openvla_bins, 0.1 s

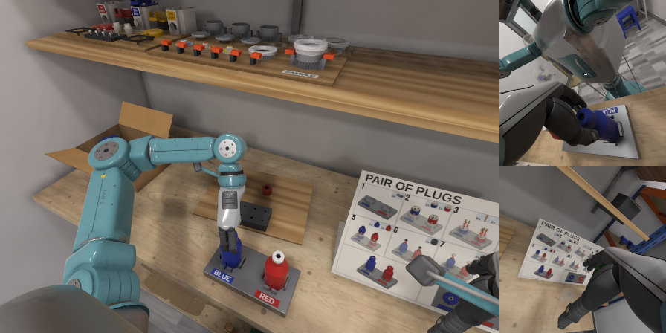R 266 170 304, 1 66 75, 80 -46 39, 96, tips 15 -12 123, 21 106 124, 4 106 125. L -52 175 604, 0 76 65, -6 -65 76, 49, tips 15 -15 124, 21 -78 126, 4 -78 125. Base. Camera 668, 0 -76 -65

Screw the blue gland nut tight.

128 128 128 128 128 128 255 128 128 128 128 128 128 128 128 128 129 128 128 127 99 104 128 128 128 128 128 128 128 128 128 128 128 128 128
